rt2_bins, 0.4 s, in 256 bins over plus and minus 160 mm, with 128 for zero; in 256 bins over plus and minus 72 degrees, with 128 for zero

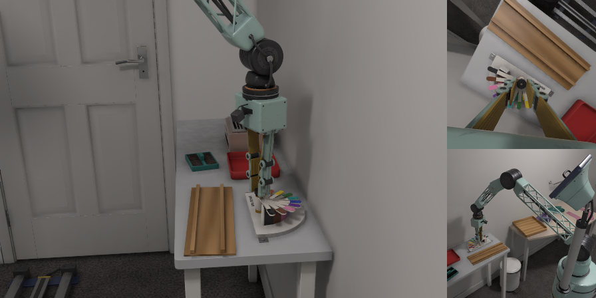R 900 225 90, 0 0 -100, -42 91 0, 27. Base. Camera 723 -995 649, 6 93 -35, 100 -8 -2

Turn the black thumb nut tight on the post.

0 128 128 128 128 128 128 200 128 128 128
